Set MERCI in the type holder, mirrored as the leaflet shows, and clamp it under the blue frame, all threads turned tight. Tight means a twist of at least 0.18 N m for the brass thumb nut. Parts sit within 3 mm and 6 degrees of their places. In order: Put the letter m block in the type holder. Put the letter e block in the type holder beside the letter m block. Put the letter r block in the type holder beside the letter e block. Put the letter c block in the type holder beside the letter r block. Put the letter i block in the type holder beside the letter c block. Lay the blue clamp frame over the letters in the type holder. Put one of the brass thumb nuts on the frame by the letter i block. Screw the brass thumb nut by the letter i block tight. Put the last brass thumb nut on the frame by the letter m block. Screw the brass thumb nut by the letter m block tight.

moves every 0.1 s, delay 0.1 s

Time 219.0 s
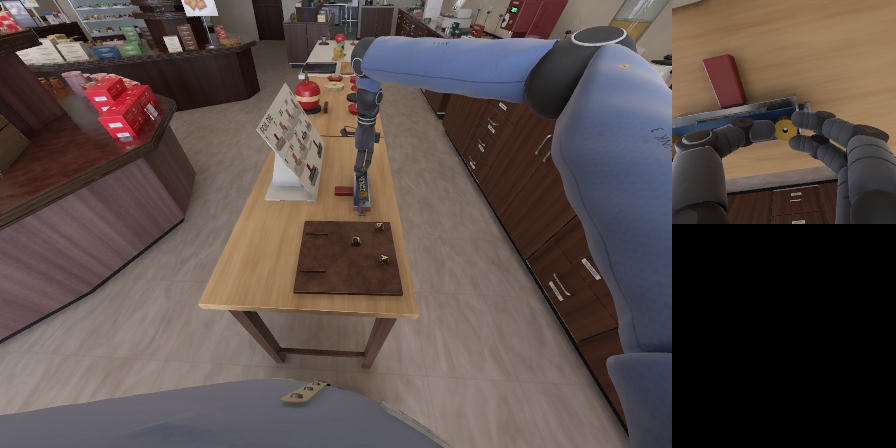C548 R526625432500600500529500596017t500478658i515518660m485517659e593526348

R497498500500491500500t500498499i500502500m500503499e493492500
R497498500500484500500t500497500i500504500m500504500
R497498500500475500500t500496500i500504500m500504500
R498498499500465500500t500497500m500503500
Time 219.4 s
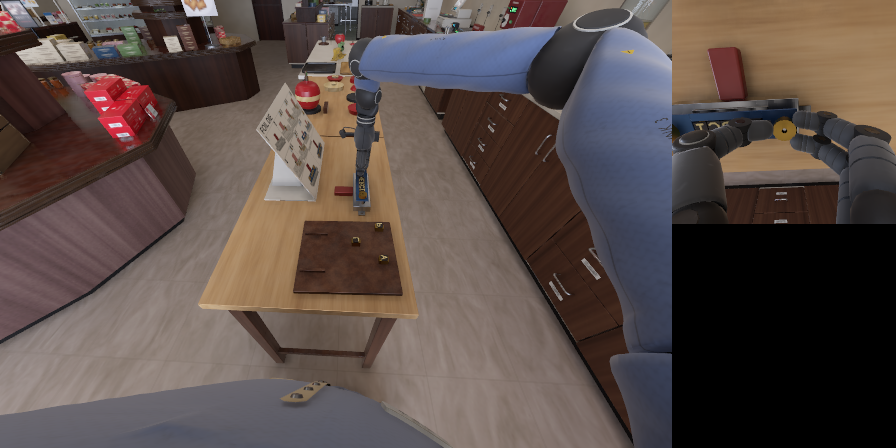C548 R525625432500600500513500599022t500475658i515520660m485520659e591522348

R500499499500457500500t500499500i500503500m500503500
R500499499500452500500t500501500
R499499499500451500500m500502500
R498499499500450500500i500501500e492487498
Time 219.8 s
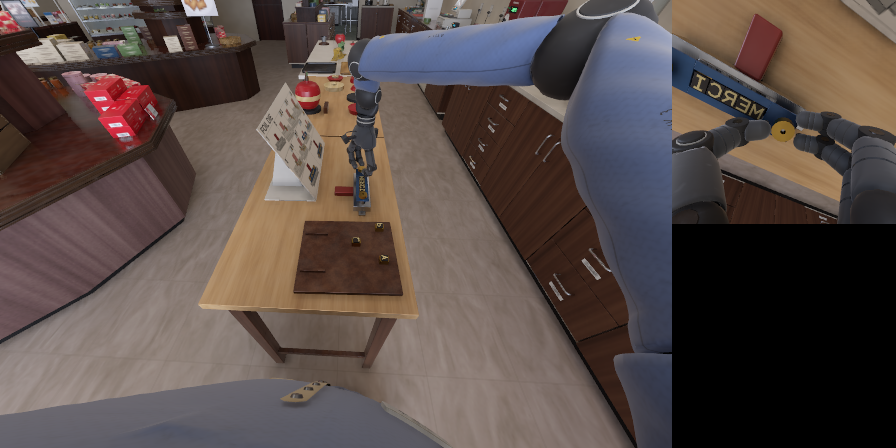C548 R525625432500600500452500588028t500473658i515524660m485523660e590518347

R499499499500450500500
R500498499500450500500e490485498
R500499499500450500500t500501500
R499498500500450500500e488484497
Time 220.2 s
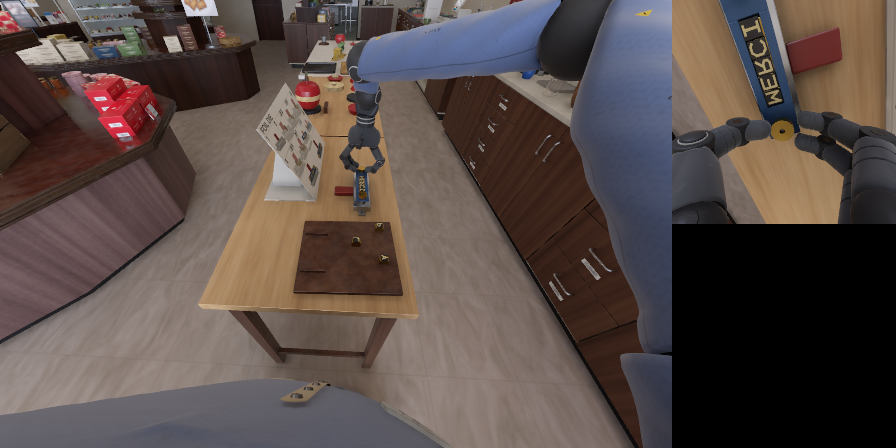C548 R525625432500600500404500529029t500473658i515524660m485524660e587510346

R499499499500448500500
R499498499500447500500
R499499499500448500500e484483496
R499499499500448500500
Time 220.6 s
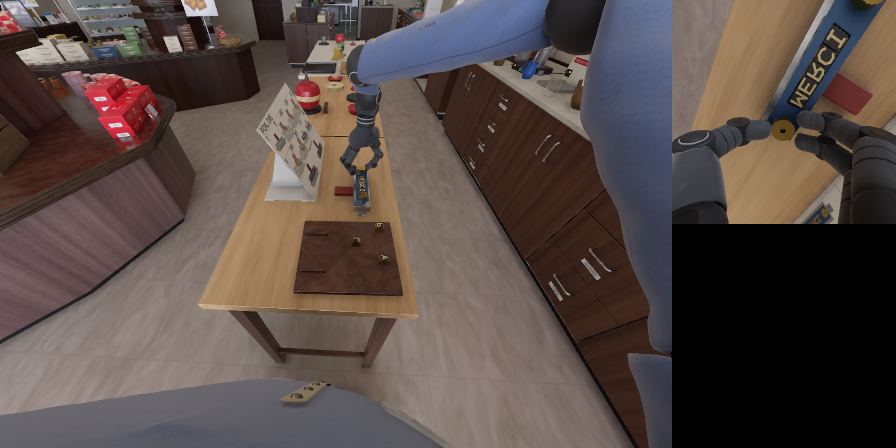C548 R525625432500600500412500452028t500474659i515524660m485524660e582502344

R499498499500447500500
R500498499500448500500e483485496
R499499499500448501500
R499499499500448501500e480485495
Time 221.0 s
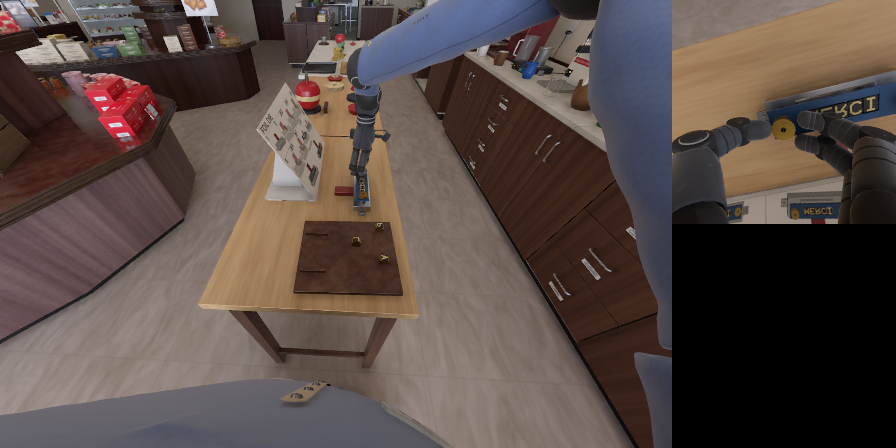C548 R525625432501600500474500403028t500474659i515524660m485524660e575493341

R499499499500447500500
R499498499500448500500
R500498499500448501500
R500498500500450501500
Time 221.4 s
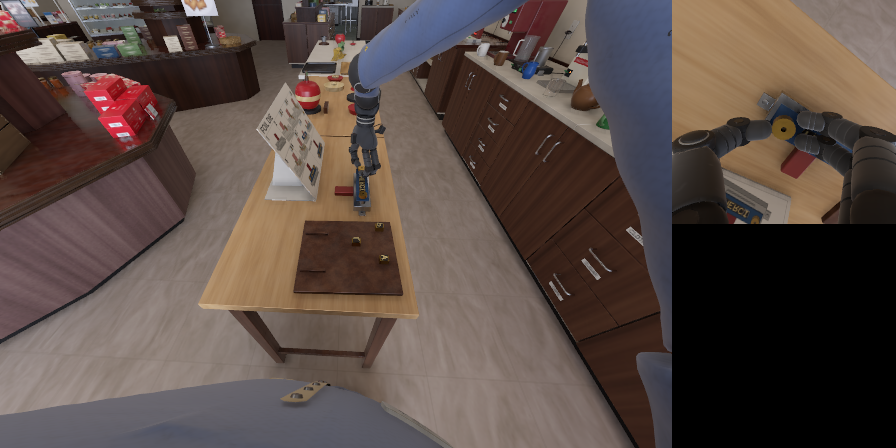C548 R525625432501600500544499410028t500474659i515524660m485524660e566485338

R499498499500452501500e489497499
R499499499500454501500e498502501
R500499499500455500500e501505503
R499499499500454500500e501505503
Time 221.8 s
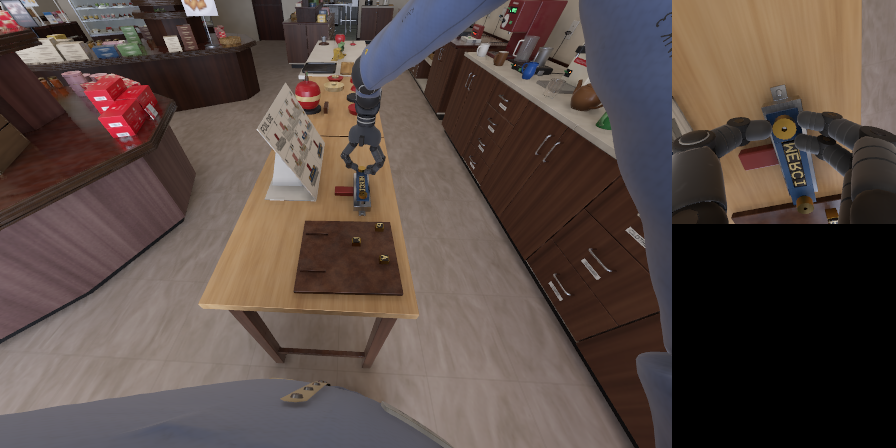C548 R525624432500600500594500466028t500474659i515524660m485524660e561482336

R499499500500454501500e500504502
R499499500500455501500e500504502
R499498499500455500500e500504503
R499498499500454500500e500504503
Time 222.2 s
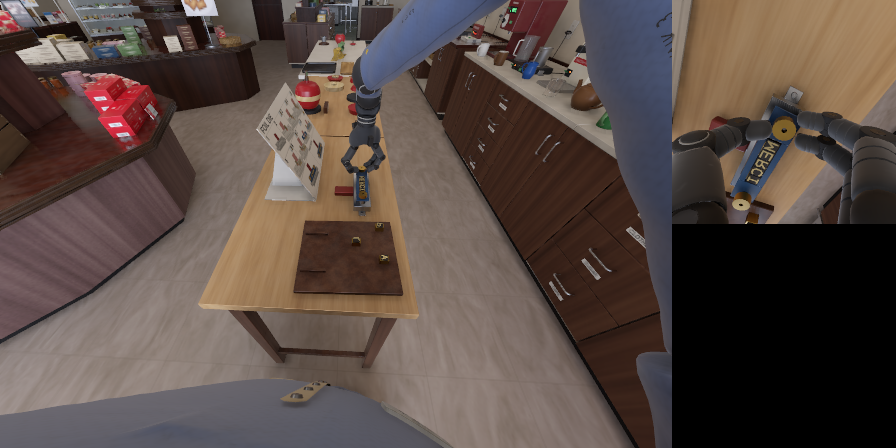C548 R525625432500600500594500535028t500474659i515524660m485524660e561482336

R499499499500461500500e499504502
R499500499500480500500
R499499499500495500500
hold
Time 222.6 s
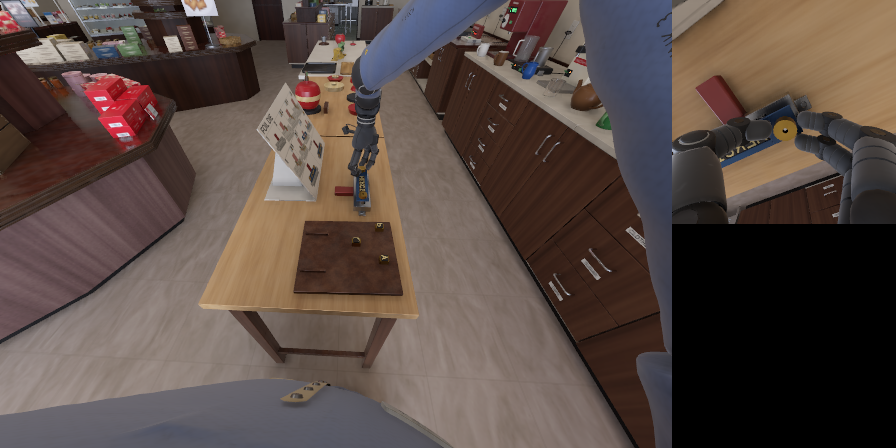C548 R525625432500600500557500582028t500474659i515524660m485524660e561482336

hold
Rt500505500i500495500m500495500e504507504
R500499500500502500500
R501499500500503500500t500504500i500495500e507509505
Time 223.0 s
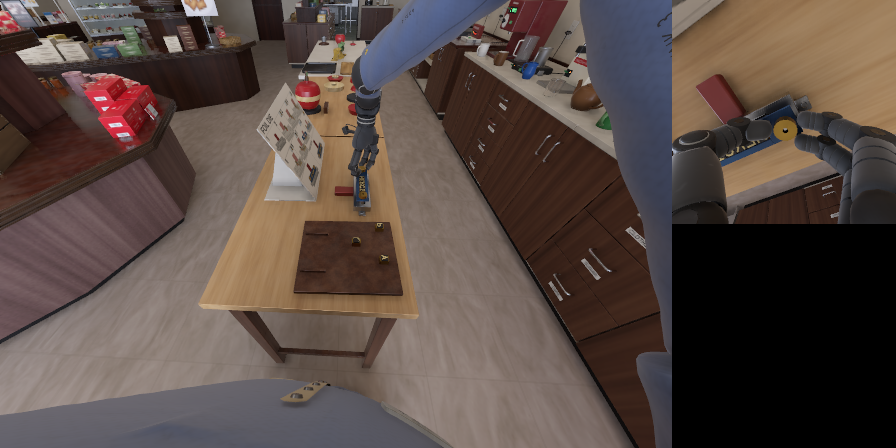C548 R525625432500600500556500583028t500474659i515524660m485524660e562482336

R499499499500505500500t500498500i500495500m500495500e508510505
R500499499500514500500i500495500e506509505
R499499499500524499500t500500499i500499499m500501500
R498499499500537499500t500505498i500498498m500499499
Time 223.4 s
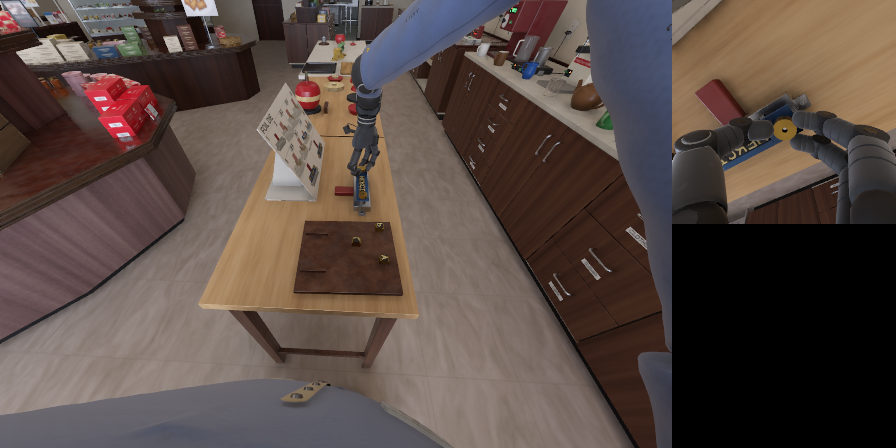C548 R526625432500600500562500578020t500476659i515519660m485518660e565484337

R498499499501547500500t500509496i500495497m500495497
R499499499501551500500t500511495i500492496m500492496
R499498499500552499500
R499498499500552499500t500510495i500491496m500492496
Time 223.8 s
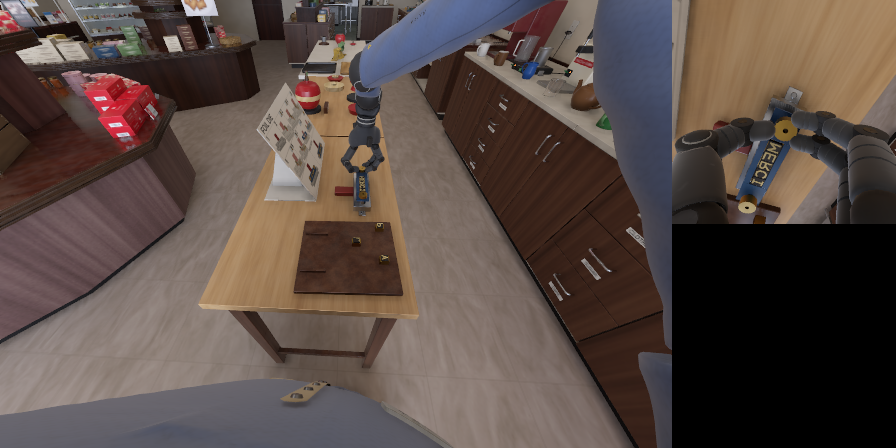C548 R525625432500600501598500519017t500478658i515517660m485518659e573490340

R498498498500551500500m500492497
R498498498500551500500t500510496
R498498498500551499500
R498498498500552499500e507521507
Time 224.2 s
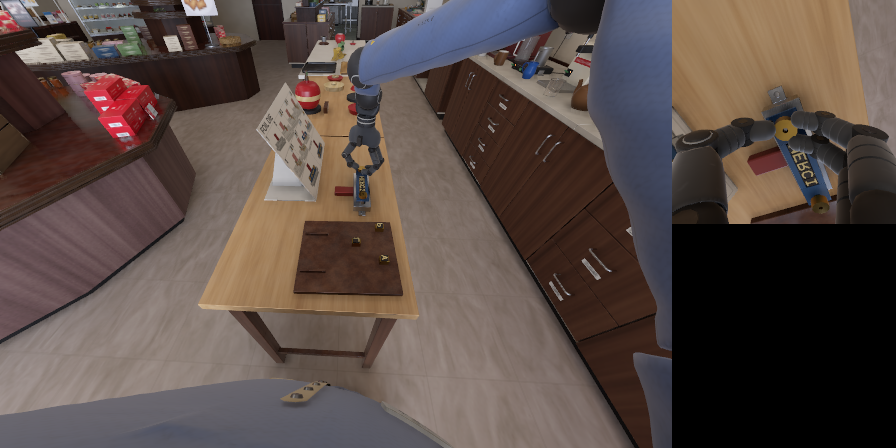C548 R525625432500600500582500443016t500479658i515517660m485517659e580499342

R497498498500551500500
R497498498500551500500
R497498499500551499500
R497498499500550499500
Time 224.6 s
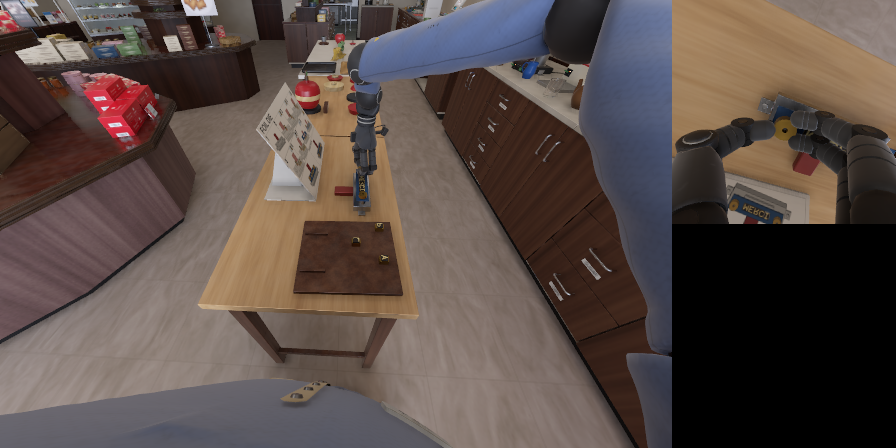C548 R525625432500600500516500401016t500478659i515517660m485516660e586507345

R496498499500550499500e501520506
R496498499500550500500e501517505
R496498499500548500500
R496498499500549499500
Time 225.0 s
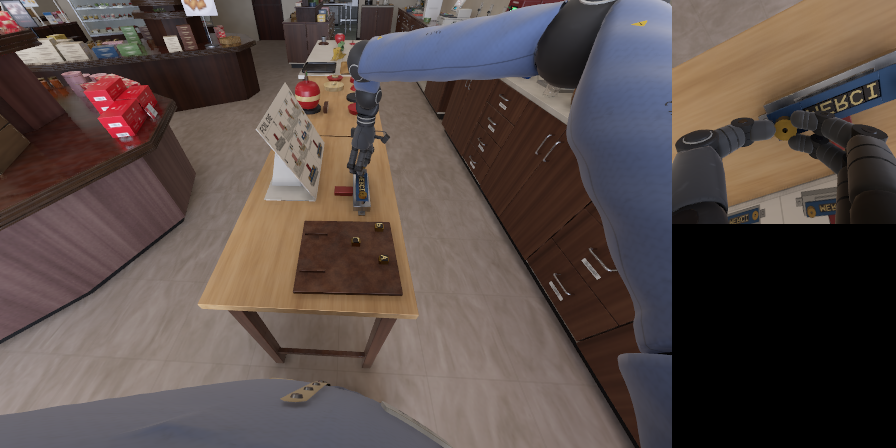C548 R525625432500600500442500418016t500478659i515517660m485516660e589515346

R496498500500549499500
R496498500500548500500
R496498500500549500500e498514504
R496497500500549500500
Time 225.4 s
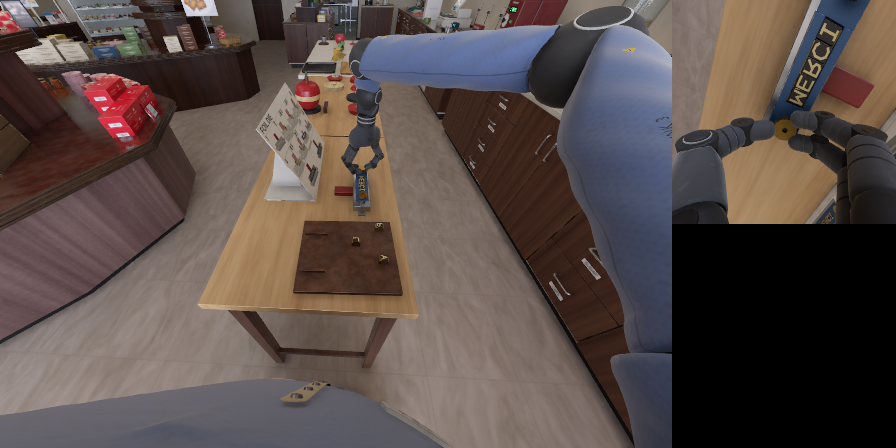C548 R526625432500600500402500480016t500478659i515517660m485516660e592522348

R496497500500547500500
R496498501500546500500e496509503
R496497501500547499500e493502502
R497497501500547499500e494499501
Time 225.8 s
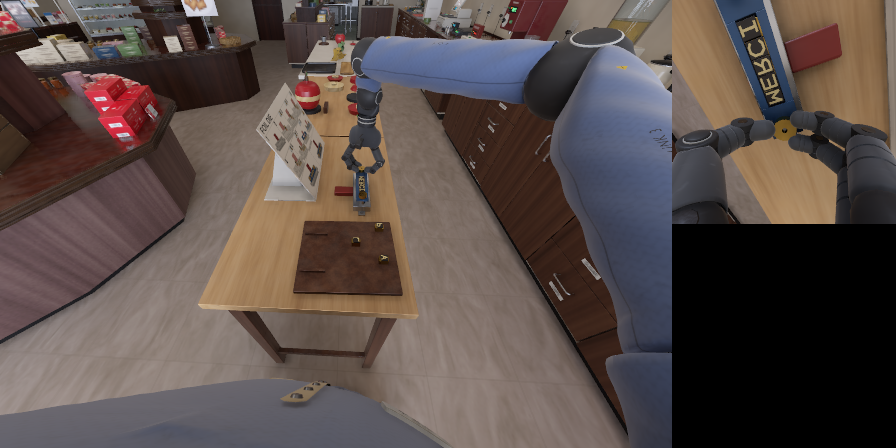C548 R526625432500600500410500543016t500478659i515516660m485516660e593527349

R497497501500547500500e496501501
R497497501501547500500t500511494i500493497e496502502
R498497501501547500500e498501501
R498497500500546500500e497501501
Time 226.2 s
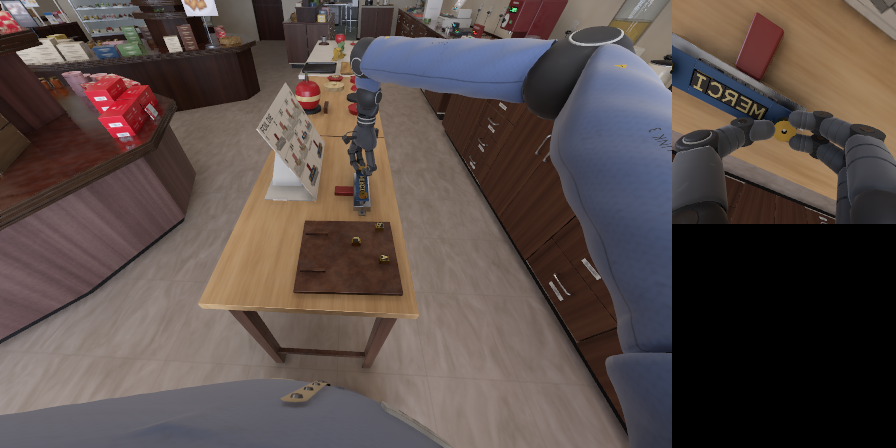C548 R526625432500600500461500592015t500478659i515515659m485517660e593526349

R499497500500531500500
R499499499500498500500i500496497m500490495
hold
hold
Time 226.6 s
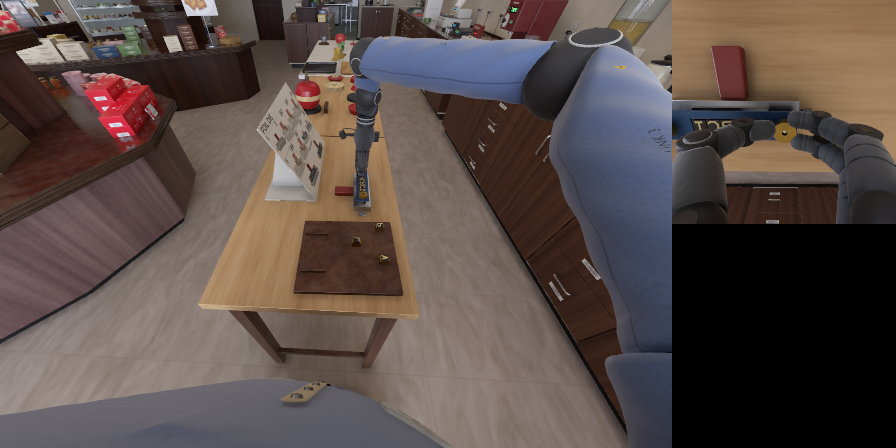C548 R525625432500600500506500600015t500479658i515513659m485519660e593527348

hold
hold
R500498500500505500500e497497500
R500498500500511500500e495490499
R500498500500513500500e495487498
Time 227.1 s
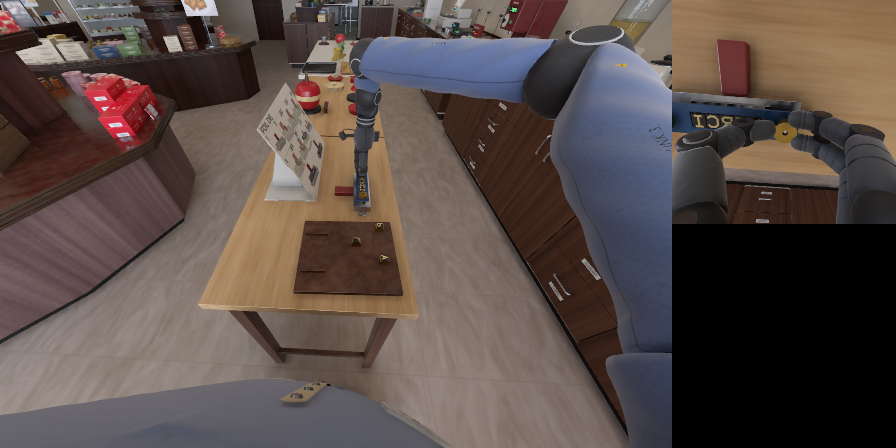C548 R525625432500600500506500600016t500479658i515514659m485519660e592526348

R500498499500512500500e496489498
R500498499500507500500
hold
hold
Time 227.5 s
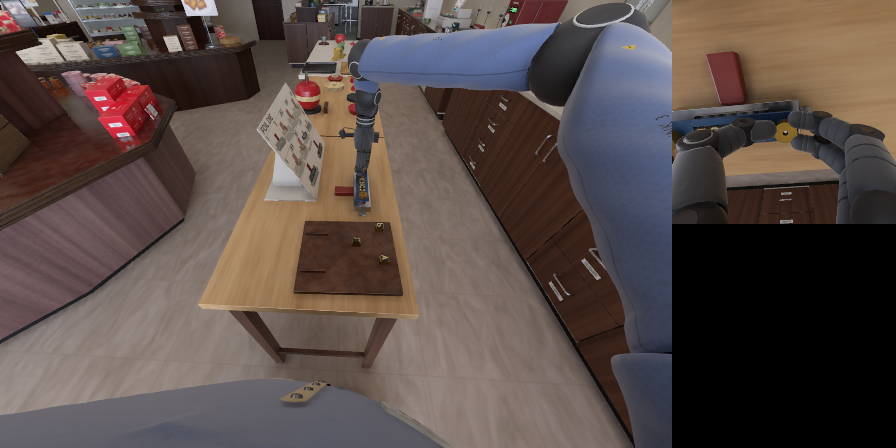C548 R525625432501600500522500598015t500479658i515514659m485520660e591521348

R501498499501505500500i500497499m500488495e498497500
R501498499501510500500e496491499
R500498499500511500500e494489498
R501498499500510500500e494488498
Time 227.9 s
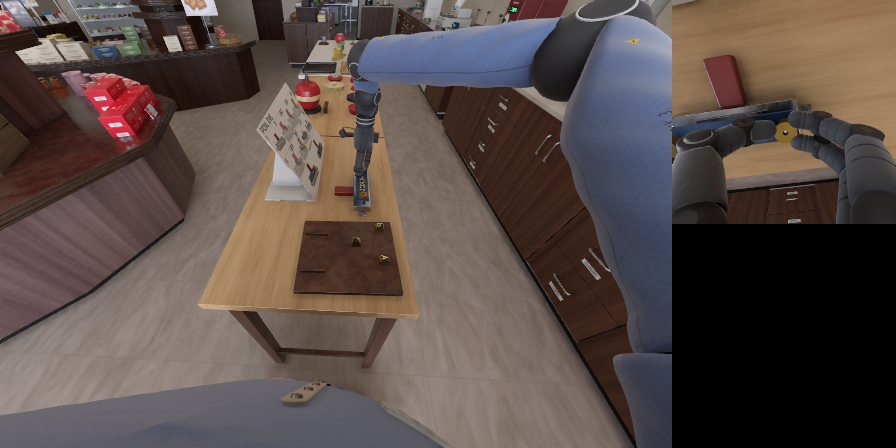C548 R525625432501600500529500596015t500480658i515514659m485519660e590518347

R501499499500506500500
hold
hold
R501498499t500507496i500498499m500491496
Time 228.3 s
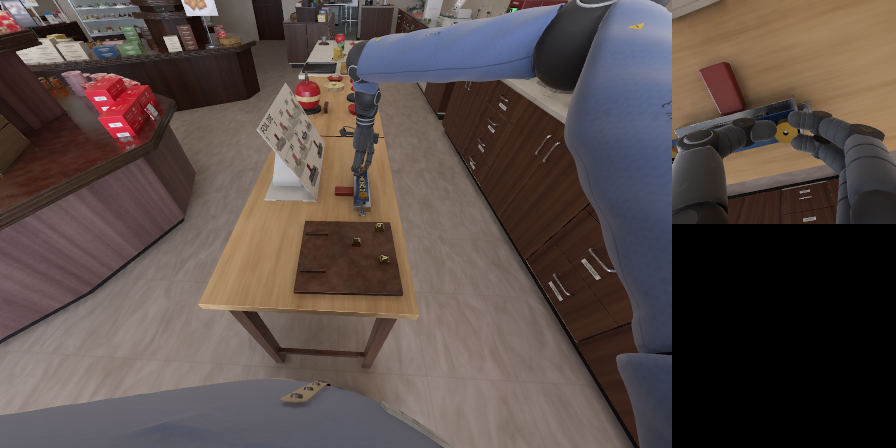C548 R525625432501600500538500592015t500480658i515514659m485520660e589515347

R502498500t500502499i500499500m500497499
Rt500499500i500501500m500501500
Rt500498500i500502500m500502500
R501498499t500497500i500504500m500503500
R501497499t500496500i500505500m500504500
R501492499t500489500i500517500m500511500
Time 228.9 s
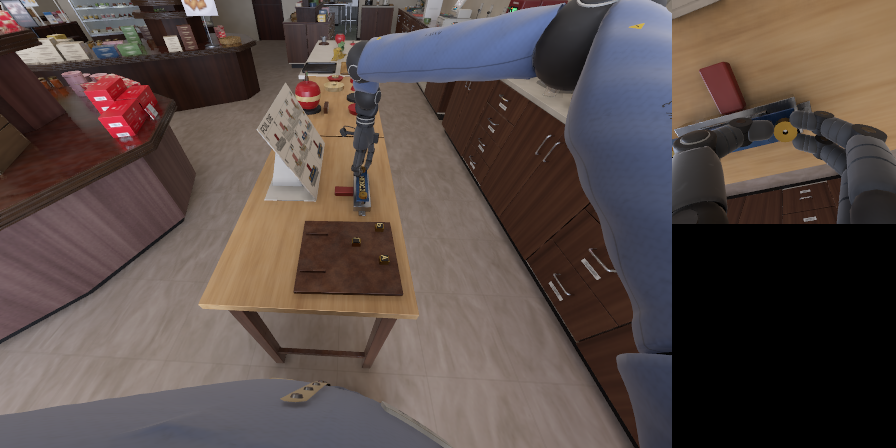C548 R525625432501600500538500592021t500476658i515517660m485522660e589515347

R500485499t500492500i500517499m500508499
R500468497503498500500t500494501i500515500m500506500e503480493
R499456492507495498500i500504501m500502500e505458484
R500451484513490496500i500499500e518448474
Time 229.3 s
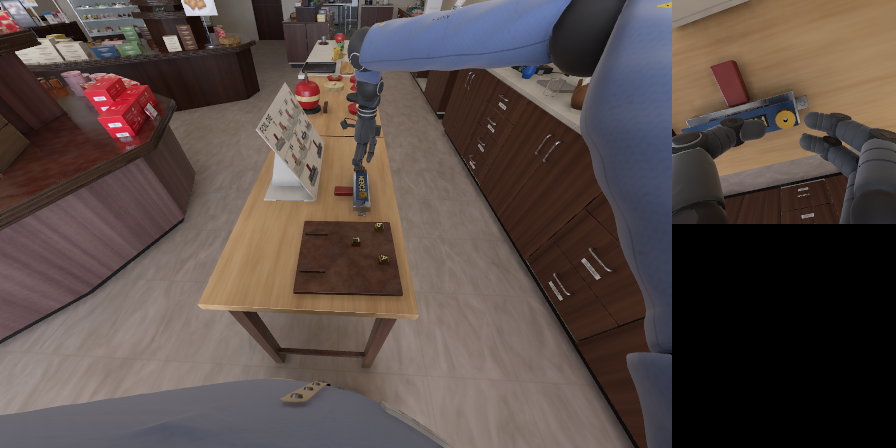C548 R526616431501600503537497593043t500467659i515534660m485531660e590510344

R501454477519486495500i500497500e535459471
R504463473523483496500t500501500e549473469
R504476472525482497500e553482468
R503486472525481499500e553491469
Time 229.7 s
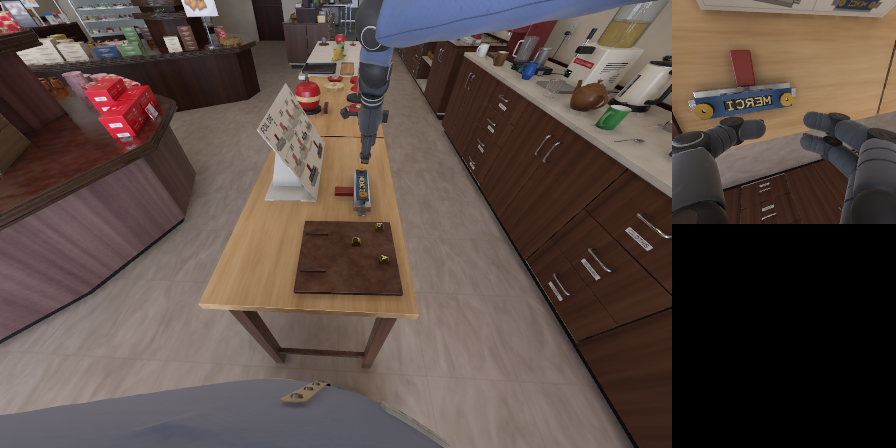C548 R527598422504594534514465593042t500467659i515532660m485531660e604490332

R502494473523482501500e553502472
R502499478519486502500
R501501487511492501500
R499500494505496501500
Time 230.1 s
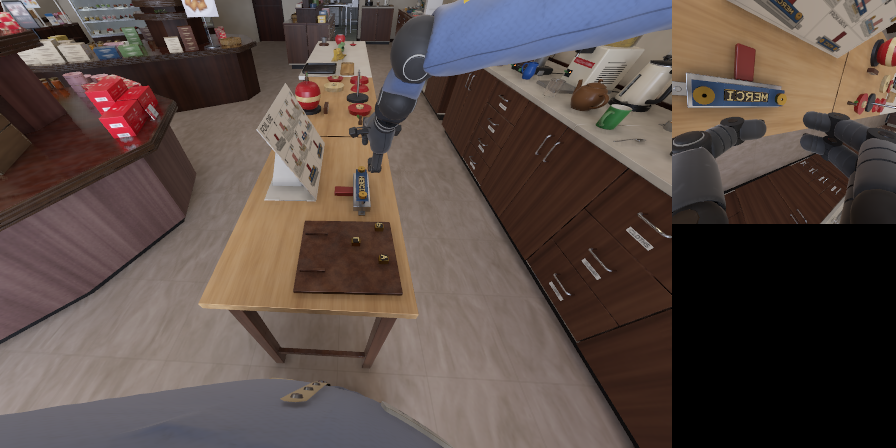C548 R528595413493578562494438578042t500467659i515531660m485531660e625488320

hold
hold
hold
hold
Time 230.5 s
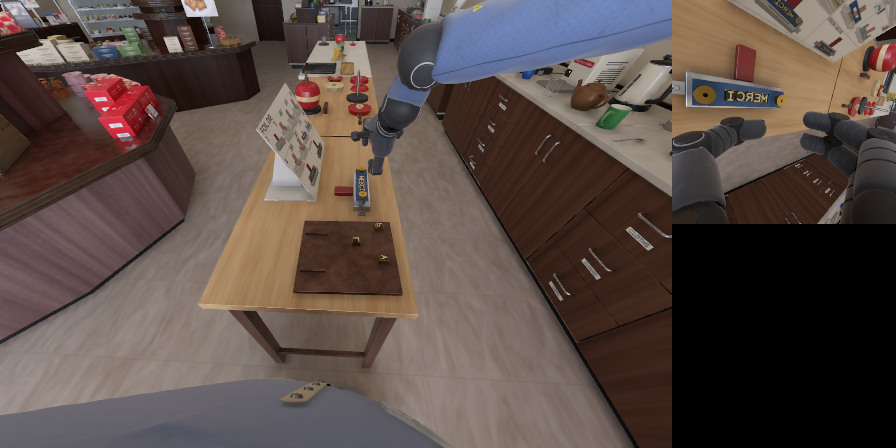C548 R528595412491576564493435576042t500467659i515531660m485531660e629489318

hold
hold
hold
hold
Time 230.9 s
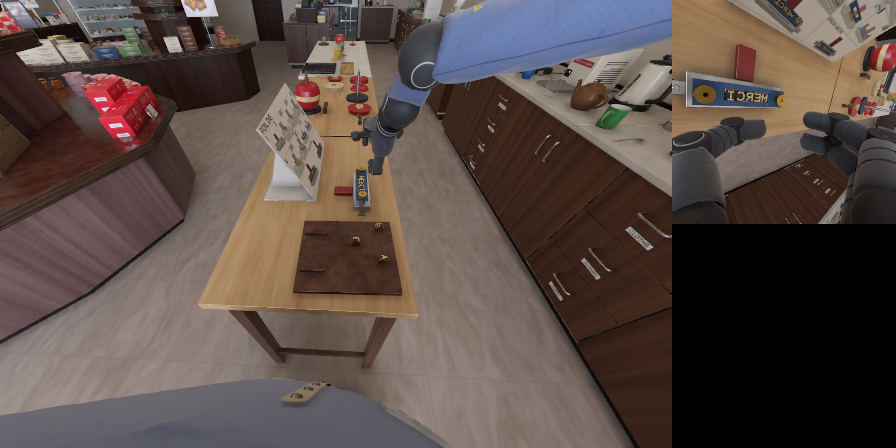C548 R528595412491576564493436576042t500467659i515531660m485531660e629490318

R499499499
hold
hold
hold
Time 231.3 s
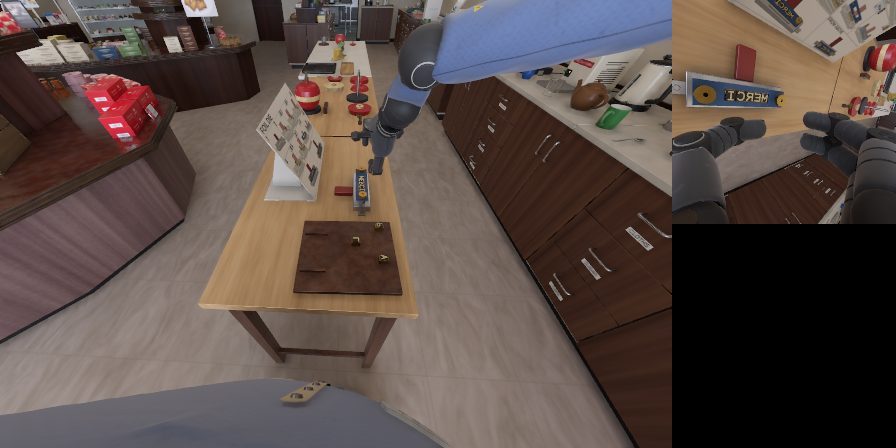C548 R528595412491576564493436576042t500467659i515531660m485531660e629490318

done
